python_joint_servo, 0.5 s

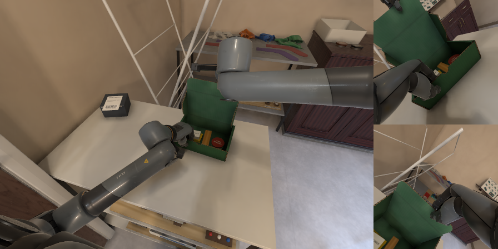R joints 104 41 -95 100 52 -63 92, 657 61 1071, 26 2 -97, 96 10 26, 0, tips 17 39 123, 24 54 125, 6 53 123, -13 49 121. L joints 3 34 -27 124 14 -61 26, 538 149 852, 20 -8 -98, -93 30 -22, 0, tips 17 -43 122, 24 -58 126, 6 -55 124, -13 -51 121. Torso joints 626. Base. Head 17 45. Camera 126 24 1384, 68 21 -70, 29 -96 0
right.servo_j([1.818, 0.715, -1.664, 1.745, 0.900, -1.096, 1.607])
right.gripper.move(0.000)
right.move_thumb(0.017, 0.039, 0.123)
right.move_index(0.024, 0.054, 0.125)
right.move_middle(0.006, 0.053, 0.123)
right.move_ring(-0.013, 0.049, 0.121)
left.servo_j([0.060, 0.602, -0.474, 2.158, 0.236, -1.063, 0.459])
left.gripper.move(0.000)
left.move_thumb(0.017, -0.043, 0.122)
left.move_index(0.024, -0.058, 0.126)
left.move_middle(0.006, -0.055, 0.124)
left.move_ring(-0.013, -0.051, 0.121)
torso.move(0.626)
base.move(0.000, 0.000, 0.000)
head.move(0.299, 0.782)

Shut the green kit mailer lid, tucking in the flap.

right.servo_j([1.771, 0.733, -1.748, 1.859, 0.517, -1.156, 1.861])
right.move_thumb(0.019, 0.053, 0.118)
right.move_index(0.023, 0.042, 0.121)
right.move_middle(0.006, 0.051, 0.123)
right.move_ring(-0.013, 0.046, 0.120)
left.servo_j([0.058, 0.597, -0.484, 2.132, 0.239, -1.054, 0.457])
left.move_thumb(0.018, -0.056, 0.117)
left.move_index(0.023, -0.044, 0.121)
left.move_middle(0.006, -0.050, 0.122)
left.move_ring(-0.013, -0.047, 0.120)
